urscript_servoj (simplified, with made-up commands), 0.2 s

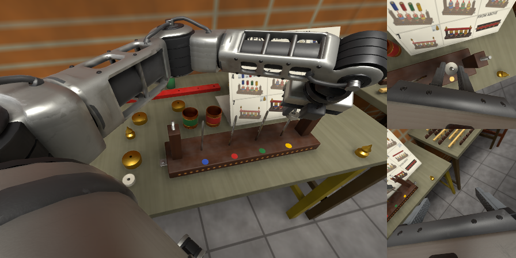R joints 86 93 -59 130 -95 72 32, 412 -339 1019, 70 10 -71, 15 -99 0, 110. L joints 87 16 -84 93 -123 98 94, 526 49 884, 47 18 -86, 36 -93 1, 29. Torso joints 297. Base. Head 38 47. Camera 103 50 1170, 54 43 -73, 62 -78 0
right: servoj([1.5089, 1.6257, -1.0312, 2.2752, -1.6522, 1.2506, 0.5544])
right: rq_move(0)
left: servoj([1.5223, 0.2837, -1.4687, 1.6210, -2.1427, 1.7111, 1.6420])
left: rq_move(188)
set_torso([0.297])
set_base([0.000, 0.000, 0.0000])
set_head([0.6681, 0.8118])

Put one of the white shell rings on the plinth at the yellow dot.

left: servoj([1.4640, 0.2865, -1.5096, 1.6198, -2.1986, 1.6600, 1.6657])
left: rq_move(201)
set_base([0.000, 0.000, -0.0002])
